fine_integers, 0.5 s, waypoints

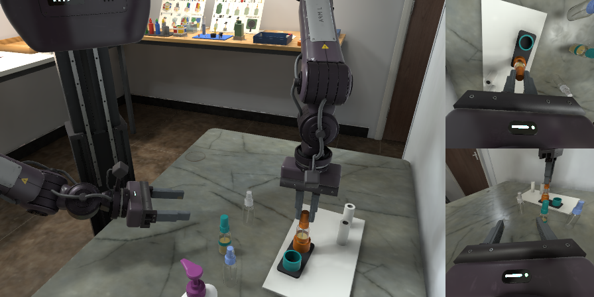R 303 101 93, 22 94 -25, 97 -23 0, 70. L 482 310 108, 0 0 -100, -75 -66 0, 16. Base. Camera 898 -110 573, -77 42 -47, 48 88 -1
30341,10132,9276,-15832,-12588,-12214,6965,48232,31037,10794,28628,-12925,-58,1642,0,0,0

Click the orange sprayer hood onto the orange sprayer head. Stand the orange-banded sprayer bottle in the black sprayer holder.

30357,10118,9261,-15830,-12586,-12216,6965,48228,30933,10695,28617,-12932,-65,2905,1,6,0
